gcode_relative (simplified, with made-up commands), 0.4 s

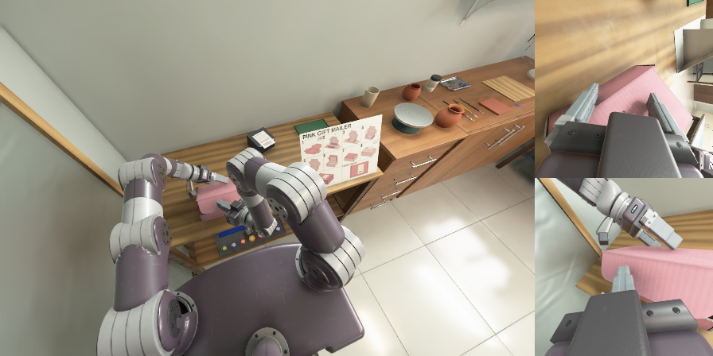R 416 29 902, 75 60 -28, 57 -80 -21, 0. L 567 15 848, 0 -66 -75, -52 -64 57, 89. Base. Head -20 56. Camera 9 -23 1635, 52 -19 -83, -34 -94 0

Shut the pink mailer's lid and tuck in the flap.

T1 G91 G1 X15.4 Y-0.7 Z-8.9
